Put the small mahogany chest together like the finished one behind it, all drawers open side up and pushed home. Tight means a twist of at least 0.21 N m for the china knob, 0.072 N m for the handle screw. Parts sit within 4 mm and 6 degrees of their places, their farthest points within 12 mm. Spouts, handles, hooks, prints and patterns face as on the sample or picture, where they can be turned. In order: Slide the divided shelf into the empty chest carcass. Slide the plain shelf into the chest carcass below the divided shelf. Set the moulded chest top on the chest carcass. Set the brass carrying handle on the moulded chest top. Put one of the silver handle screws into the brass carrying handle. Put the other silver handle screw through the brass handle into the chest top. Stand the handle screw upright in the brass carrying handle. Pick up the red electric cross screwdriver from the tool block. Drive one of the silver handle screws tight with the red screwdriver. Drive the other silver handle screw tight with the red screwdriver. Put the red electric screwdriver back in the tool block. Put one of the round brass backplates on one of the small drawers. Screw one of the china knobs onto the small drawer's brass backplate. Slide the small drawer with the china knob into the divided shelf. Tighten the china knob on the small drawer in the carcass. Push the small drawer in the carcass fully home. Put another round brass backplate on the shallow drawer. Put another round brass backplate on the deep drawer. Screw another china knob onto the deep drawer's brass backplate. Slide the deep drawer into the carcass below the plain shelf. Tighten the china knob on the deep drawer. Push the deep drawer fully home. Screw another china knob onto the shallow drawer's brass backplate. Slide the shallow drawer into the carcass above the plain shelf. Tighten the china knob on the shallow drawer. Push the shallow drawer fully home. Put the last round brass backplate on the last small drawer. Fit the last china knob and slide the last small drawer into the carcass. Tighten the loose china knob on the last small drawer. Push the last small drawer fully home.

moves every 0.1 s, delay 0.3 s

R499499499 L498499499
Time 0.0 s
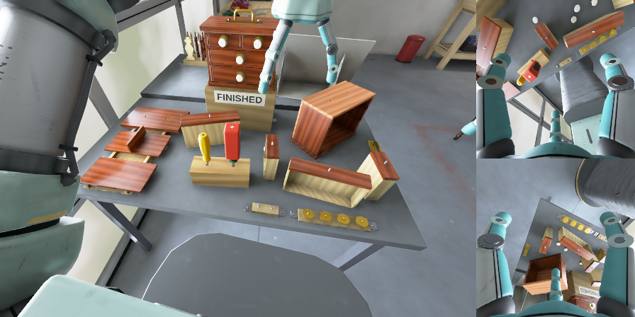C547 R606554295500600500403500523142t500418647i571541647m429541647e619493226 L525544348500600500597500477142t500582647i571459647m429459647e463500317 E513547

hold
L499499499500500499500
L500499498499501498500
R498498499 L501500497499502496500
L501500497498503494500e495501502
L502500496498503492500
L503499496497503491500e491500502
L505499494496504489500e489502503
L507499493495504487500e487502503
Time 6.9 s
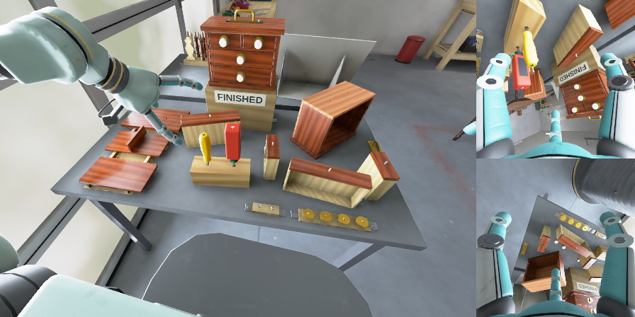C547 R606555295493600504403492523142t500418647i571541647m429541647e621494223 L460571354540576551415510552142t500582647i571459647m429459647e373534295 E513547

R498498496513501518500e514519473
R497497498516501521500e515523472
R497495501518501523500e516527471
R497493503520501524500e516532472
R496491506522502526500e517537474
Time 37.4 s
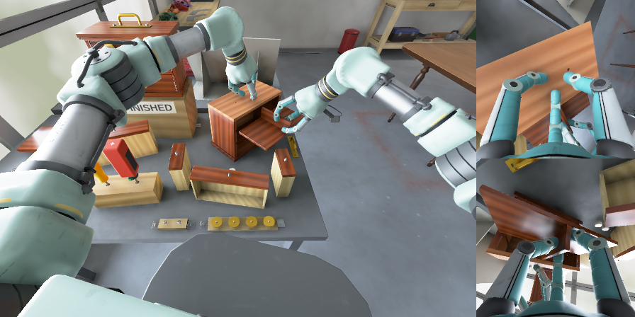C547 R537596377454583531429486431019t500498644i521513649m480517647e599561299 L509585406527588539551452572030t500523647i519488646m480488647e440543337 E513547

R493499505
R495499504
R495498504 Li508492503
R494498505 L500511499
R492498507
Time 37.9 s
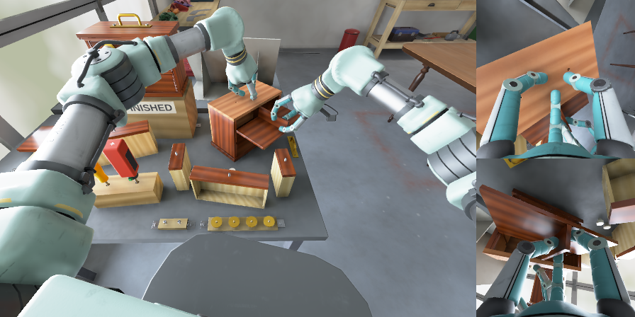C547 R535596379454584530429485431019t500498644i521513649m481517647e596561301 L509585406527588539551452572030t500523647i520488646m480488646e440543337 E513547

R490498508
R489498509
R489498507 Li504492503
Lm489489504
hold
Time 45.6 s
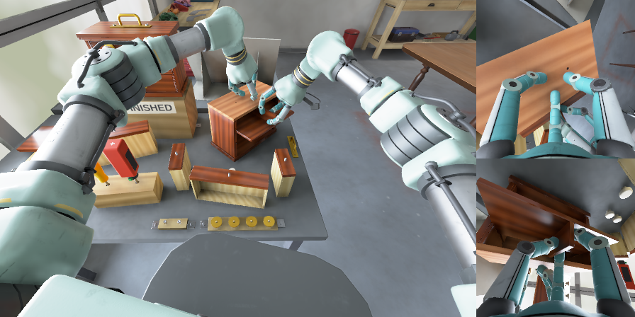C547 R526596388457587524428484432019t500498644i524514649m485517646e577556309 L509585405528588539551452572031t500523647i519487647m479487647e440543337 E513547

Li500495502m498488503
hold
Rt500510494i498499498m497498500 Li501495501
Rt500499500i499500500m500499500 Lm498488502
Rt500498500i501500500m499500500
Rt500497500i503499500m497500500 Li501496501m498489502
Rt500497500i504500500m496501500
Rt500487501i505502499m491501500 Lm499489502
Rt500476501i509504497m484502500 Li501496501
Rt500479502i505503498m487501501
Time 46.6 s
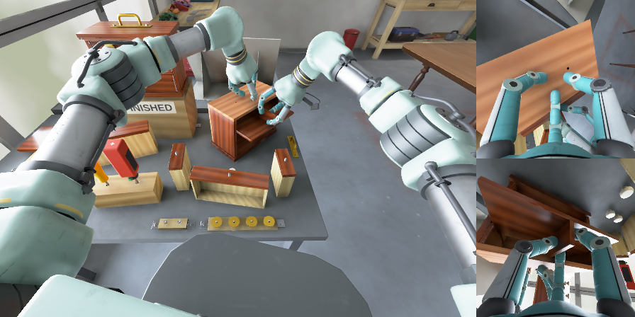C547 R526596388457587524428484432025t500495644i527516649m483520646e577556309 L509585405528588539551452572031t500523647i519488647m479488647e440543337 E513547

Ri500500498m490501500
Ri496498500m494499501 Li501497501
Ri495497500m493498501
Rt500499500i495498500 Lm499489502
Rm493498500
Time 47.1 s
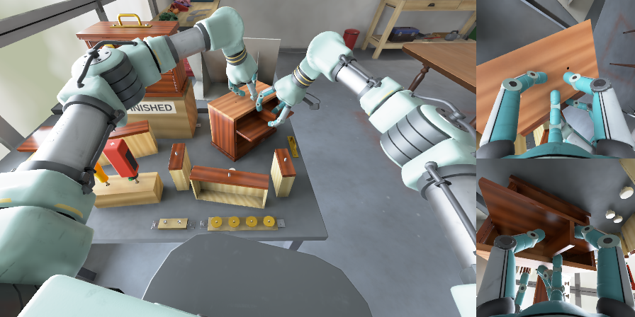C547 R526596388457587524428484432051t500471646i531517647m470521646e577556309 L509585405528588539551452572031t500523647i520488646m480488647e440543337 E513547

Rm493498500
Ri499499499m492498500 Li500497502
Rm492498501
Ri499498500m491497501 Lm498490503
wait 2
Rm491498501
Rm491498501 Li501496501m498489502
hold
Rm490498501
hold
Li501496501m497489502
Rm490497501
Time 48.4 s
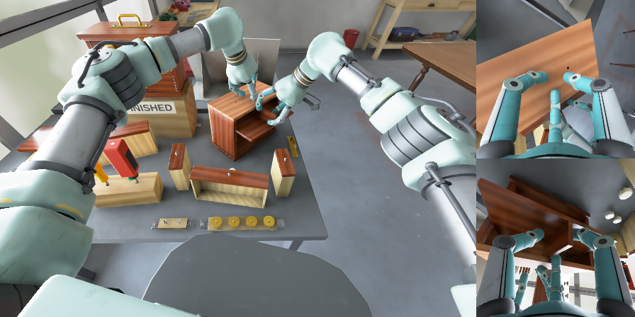C547 R526596388457587524429484432049t500470646i526515647m468520646e577556309 L509585405528588539551452572030t500523647i520489647m480488647e440544337 E513547

Ri500499499
hold
Rm489497501
hold
Li502496502
Lm497490503
Li502495502
Ri500498500m489497501
hold
Rm488497501
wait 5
Lm496489504
hold
hold
Ri500499500m487498500
Li502494502m495489503
Ri500499500
Ri500499501m487498501
hold
Lm494489503
R498499501i499499500
R497499500
R496498498
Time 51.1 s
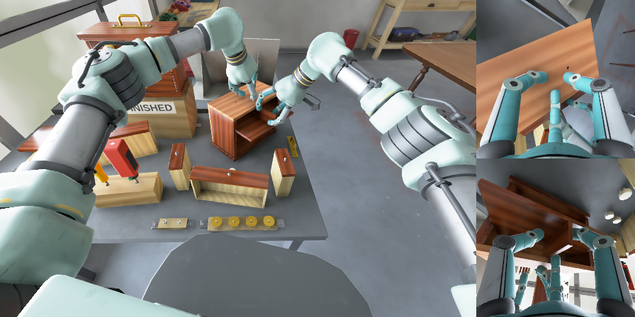C547 R526596388457587524429484432050t500470646i526515647m467519647e577556309 L509585406528588539551452572030t500523647i520489647m481489647e440544337 E513547

R495498497i499499499
R496498495i500500499e503496500
R499498493
R506498488i501501500
R514498481
R521499476m495503500 Lm494490503
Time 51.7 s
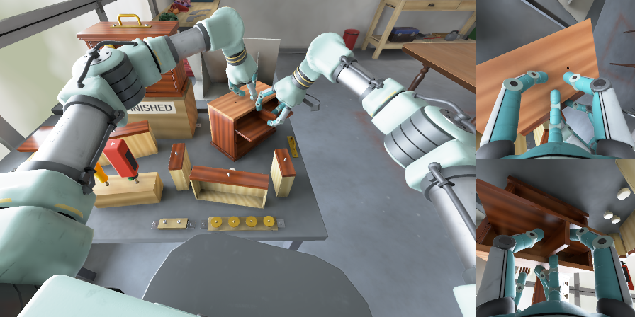C547 R526596386458587524428484432050t500470646i525514646m462515647e579556309 L509585405528588539551452572030t500523647i520488647m480488647e440544337 E513547

R525499474m509502499
R521499479m514500499
R513499487m514498499
Rm511497500
R500500498
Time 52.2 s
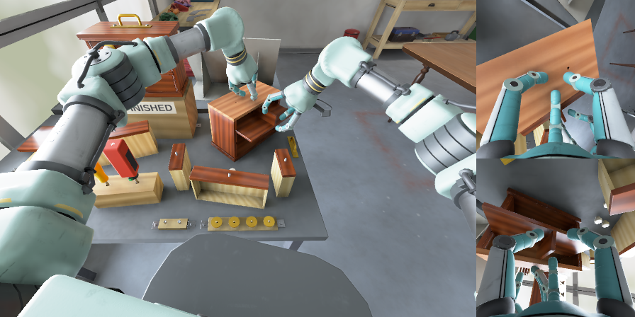C547 R534595377457587525428484433050t500470646i526515647m465518647e593557303 L509585405528588539551452572030t500523647i519489647m480488647e440544337 E513547

hold
hold
R500500500503500501500t500504500i496498500m504498500 Li504494502
R500501500506500502500m505497500
R501502500508500502500t500505500i496498500
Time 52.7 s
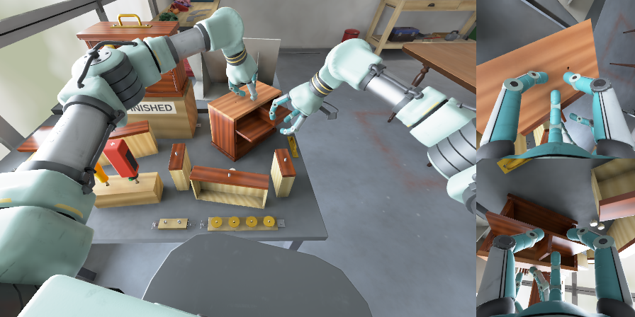C547 R535596376457587524428484432044t500470646i526515647m474515647e595557302 L509585405528588539551452572030t500523647i519489647m480488647e440544337 E513547

R501503500509500503500t500504500i496498500m505497500
R501503501510500503500t500504500i496498500m505497500
R501503501510500503500t500504500i496497500m505497500
R500503500510500503500t500504500i496497500m505497500
R501503500510500503500t500504500i496497500m505497500 Li505493502
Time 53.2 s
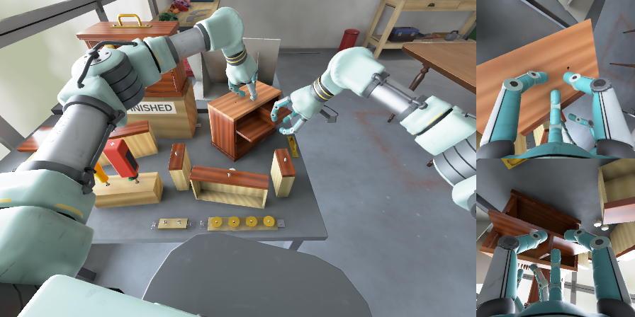C547 R535597377454582535429489431029t500477646i520511647m481511647e600561299 L509585405528588539551452572030t500523647i519489647m480488647e440544337 E513547

R500504500510500503500t500504500i495498500m505497500
R501503500509500502500t500505500i495498500m505497500
R500503500509500502500t500505500i495498500m505497500 Lm494490503
R499502501509500503500t500505500i495497500m504497500 Li505493502
R494502506509500505500t500505500i496497500
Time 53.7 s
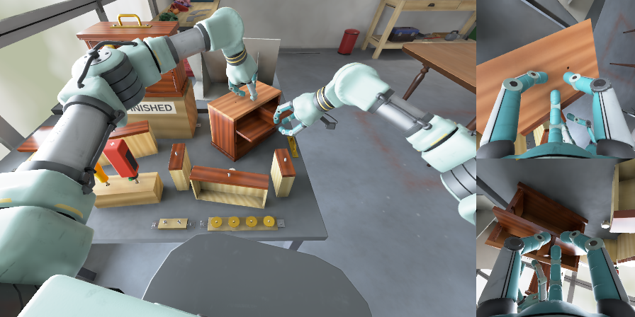C547 R535598377452575545429496430015t500483646i514508647m488508647e604568295 L509585405528588539551452572030t500523647i520488646m480488646e440544337 E513547

R488501511509500507500t500502499i497498498m504497498
R483500516508500508500t500509496i488493493m512493493
R481501518508500508500t500502499i496498498m501498499
R481501519509500508500t500507497i489495494m506495496
R480502519509500508500t500501500i496499499m499499501
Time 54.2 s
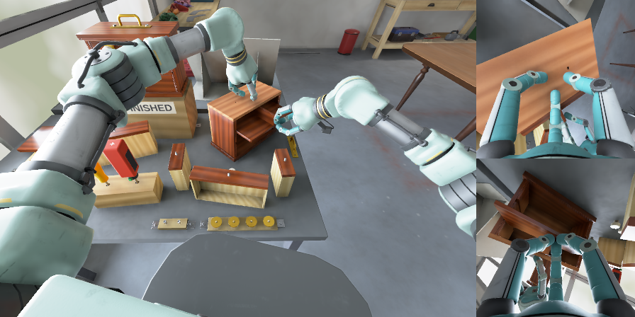C547 R531598381446564554429500430000t500491645i509503645m497503644e605575294 L509585406528588539551452572030t500523647i520488646m481488646e440544337 E513547

R481501519508500509500
R481501518507500508500 Lm493490504
R483500516505500506500t500500501i500501500m494502502
R485500513m493502502
R486499511m492502503
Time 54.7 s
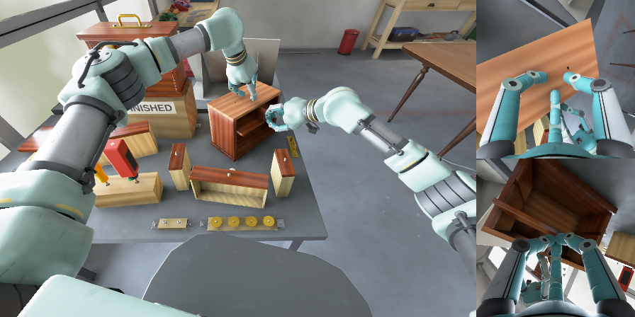C547 R524599388439551561429500429000t500490646i509503646m497503645e599583295 L509585405528588539551452572030t500523647i520488646m481488646e440544337 E513547

R488499510501500500500i499501500m492502504 Li504493503m492490504
R490498507m491502504
Ri498500500m491503505
R498498499
R501498497m490503505
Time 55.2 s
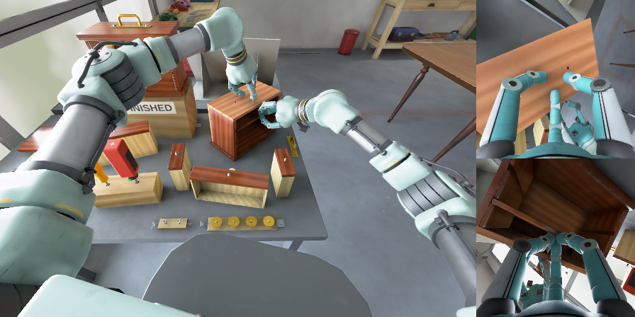C547 R520599392438548562429500429002t500490647i510505647m495504644e594584297 L509585405528588539551452572030t500523647i520489646m481488646e440544337 E513547

R502499495m490503505
R503499495m490503505 Lm492490504
R502499496
hold
Rm496502501
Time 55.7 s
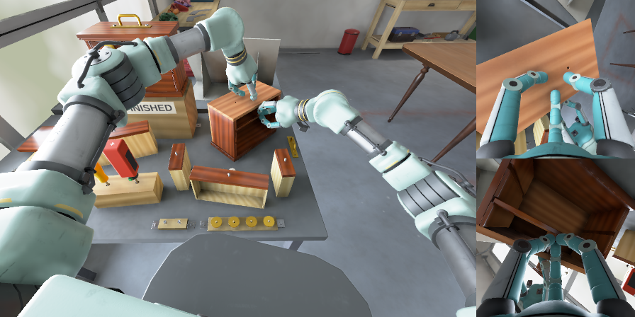C547 R521599391438548562429500429004t500490647i508504647m490505648e595584297 L509585405528588539551452572030t500523647i520489646m480488646e440544337 E513547

Rm497502500
Rm498501500 Lm491490504
Rm500501500
Rm501500500 L499507500
Rm501500499 L499502499
Rm502500499 L500495499e506493500
Rm503499499 L500486498e506489499
Rm503499499 L500478498
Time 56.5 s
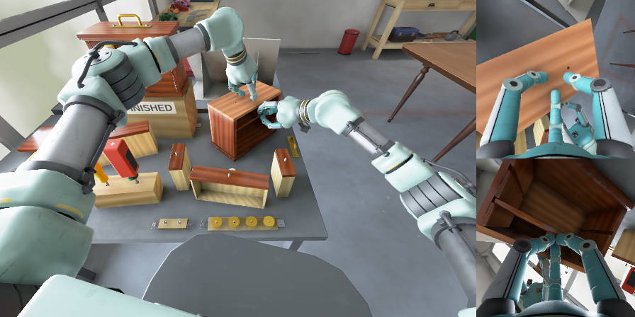C547 R522599391438548562429500429005t500490647i508504647m488506648e596584296 L509585405528588539551452572031t500523647i520488647m480488647e440543337 E513547

L500473497i500501500m496496502
L500476497i497505498m504506498
L500484497i497506498m507508497
L500493498m507507497
Li499502499m504504498
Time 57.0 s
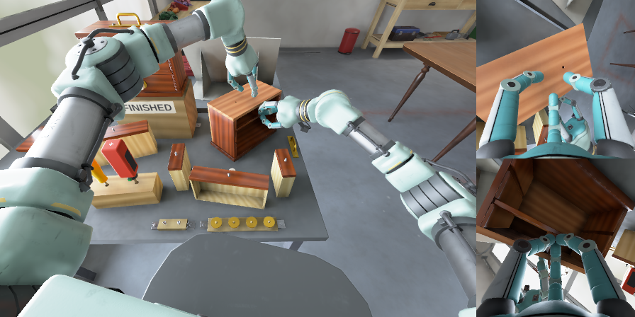C548 R522598390438548562429500429003t500490647i508504647m491505647e596584295 L509578405527588539551453572040t500523647i523484648m473481650e441538335 E513547

hold
hold
hold
hold
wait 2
L499499498
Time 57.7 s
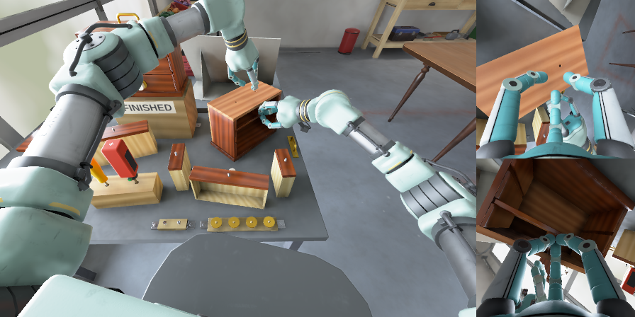C548 R522598390438548562429500429003t500490647i508504647m491505647e596584295 L509576404527588539551453572031t500523647i520488647m480488647e441537335 E513547

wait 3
Lt500504500i503498500m497498500
Lt500512500i511494500m489494500
Lt500520500i517490500m483490500
Lt500524500i522487500m478487500
Lt500526500i523486500m477486500
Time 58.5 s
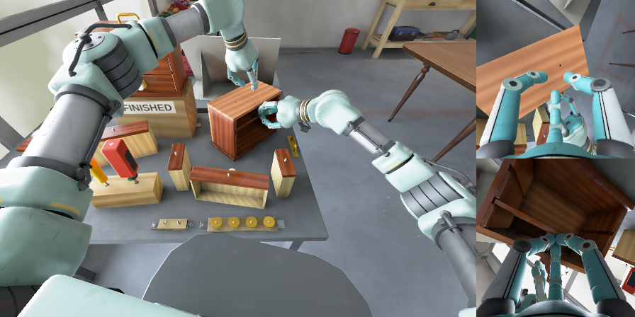C548 R522599390438548562429500429003t500490647i508504647m491505647e596584295 L509576404527588539551453572039t500528647i524486647m476486647e441537335 E513547

Lt500526500i524486500m476486500
Lt500526499i524486499m476486499
Lt500519500i520489499m480489499
Lt500511500
Lt500507499
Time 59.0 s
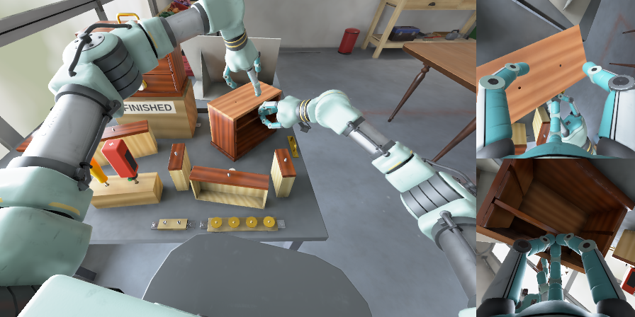C548 R522599390438548562429500429003t500490647i508504647m491505647e596584295 L509576404527588538551453572112t500565648i555468647m445468648e441537335 E513547

Lt500504499
Lt500502499
R502498497t500496500i503502500m497502500 L498497498
R510494488t500488500i511507500m490506500 L488491494499498500500
R521489477499501499500t500487500i511507500m489506500 L475483489498495499500
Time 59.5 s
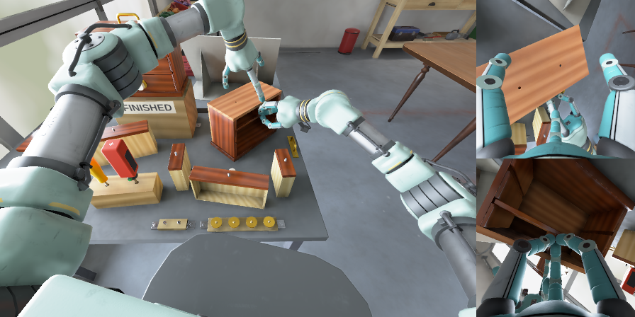C548 R522599390438548562429500429003t500490647i508504647m491505647e596584295 L509576404527588538551453572142t500583646i571459646m429459647e441537335 E513547

R533483461497501496500 L457475482496492498500
R540479449494502492500 L443470476495490497500
R545477441491503489500i502501500 L433472472494487497500
R547476437489503487500 L428476470493486496500e440486478
R548477436488503486500 L426482470492485496500
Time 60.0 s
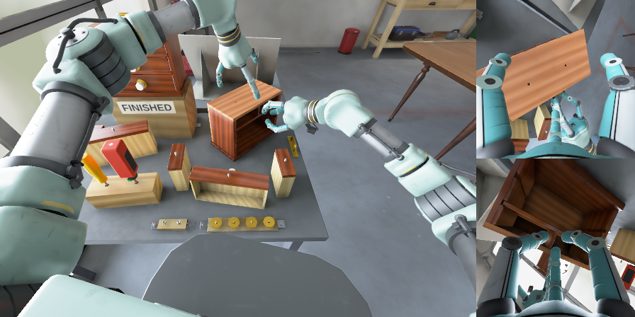C548 R531595380441552561428501430029t500477647i519511647m481511647e607581289 L497570400526589537545455577142t500582646i571459646m429459647e429533332 E513547

R548477436488503486500 L425488469492484496500
R548477435488503486500 L425493469491484497500
R548477435488503485500 L425497468491483497500
R548477435488503485500 L425500468491483497500
R548478435488503485500 L425504468492482497500
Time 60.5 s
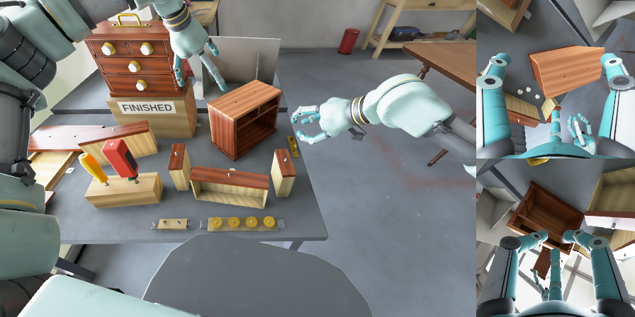C548 R551586354456571555425504434030t500477647i520512647m480511647e626563275 L466563388523591534524461589142t500582646i571459646m429459647e403529321 E513547

R548478435487504485500 L425508468492482497500
R547478435487504485500 L426510468492481497500e457511460
R546478437487504485500 L427512468492481497500
R543479441488503486500 L427514468492481497500
R536482450489503488500 L428516468492481498500
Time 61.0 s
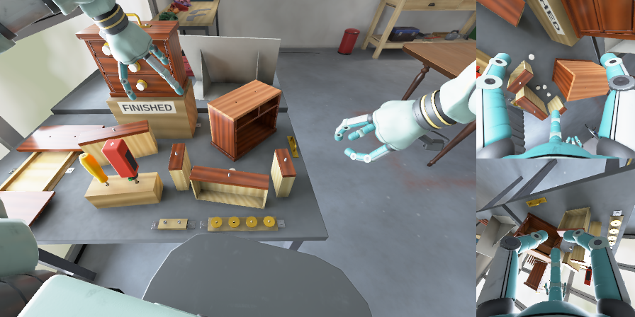C547 R570578330473585545423509437030t500477647i520512647m480511647e637547257 L438565376520594529501470595142t500582646i571459646m429459647e382533306 E513547

R528486462491502490500 L428518469492481498500
R517491477 L428520469492480498500
L428522469493480498500
L429523468493479499500
L430524468493479499500
